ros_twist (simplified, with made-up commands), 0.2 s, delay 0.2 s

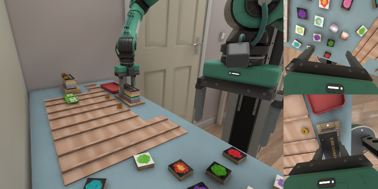R 316 -444 47, 1 0 -100, -98 21 -1, 48. L 496 66 138, 0 0 -100, 0 -100 0, 110. Base. Camera 816 143 304, -67 -66 -34, -70 71 0

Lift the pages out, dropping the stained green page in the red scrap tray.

right_twist: {linear: {x: 0.002, y: 0.002, z: 0.047}, angular: {x: 0.00, y: 0.00, z: 0.00}}
right_gripper: {position: 0.045}
left_twist: {linear: {x: 0.000, y: 0.000, z: 0.000}, angular: {x: 0.00, y: 0.00, z: 0.00}}
left_gripper: {position: 0.110}
cmd_vel: {linear: {x: 0.000, y: 0.000}, angular: {z: 0.00}}
